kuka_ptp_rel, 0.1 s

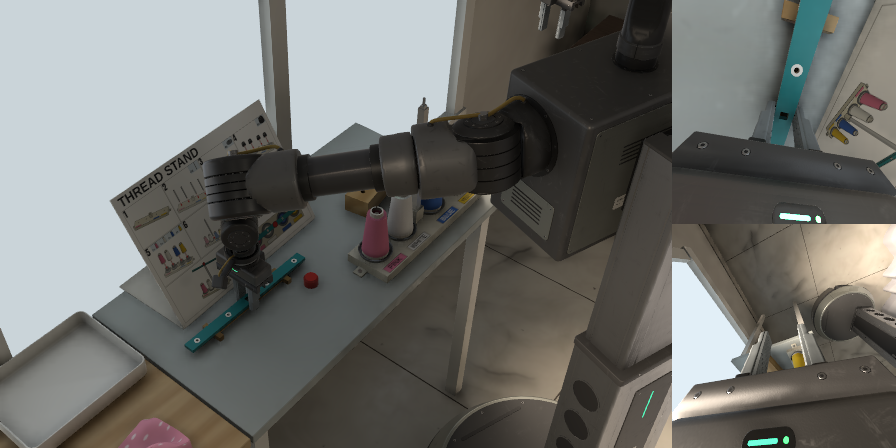R joints 120 37 -127 96 -70 21 -135, 549 -340 327, 0 0 -100, -99 -17 0, 38. L joints 75 62 -119 86 -47 -4 45, 425 518 17, 0 -1 -100, 94 34 0, 24. Torso joints 804. Camera -676 965 1309, 63 -38 -68, -51 -86 0

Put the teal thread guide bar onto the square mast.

R: PTP_REL {A1 0.02, A2 0.04, A3 0.01, A4 0.06, A5 0.00, A6 -0.02, A7 0.02}
L: PTP_REL {A1 0.65, A2 0.46, A3 0.16, A4 0.76, A5 -0.73, A6 -0.15, A7 0.16}
L: GRIP(15.8)
